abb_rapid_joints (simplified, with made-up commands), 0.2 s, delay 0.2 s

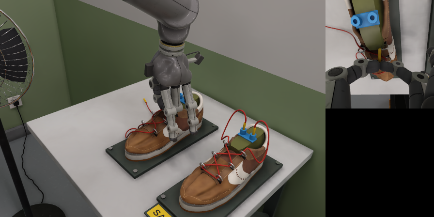R joints 7 31 -19 90 -1 71 70, 625 -183 126, 6 10 -99, -53 -84 -12, 0, tips 0 -11 158, 30 104 172, 0 8 161, -30 103 172. Torso joints 684. Camera 36 -491 551, 74 40 -54, 48 -87 3
MoveAbsJ [7.0,31.4,-19.2,90.0,-0.7,71.5,69.6], v10, fine, tool0;
g_MoveTo 0.0;
Set_thumb [0.0,-11.0,158.3];
Set_index [30.3,103.6,171.8];
Set_middle [0.0,8.1,160.8];
Set_ring [-30.3,103.4,171.9];
Set_torso [684.0];

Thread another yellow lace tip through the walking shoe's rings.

MoveAbsJ [8.1,30.7,-19.3,91.6,1.5,71.8,70.5], v40, fine, tool0;
Set_thumb [0.0,-3.0,153.3];
Set_index [30.3,97.5,174.6];
Set_middle [0.0,-6.0,152.8];
Set_ring [-30.3,98.4,174.8];
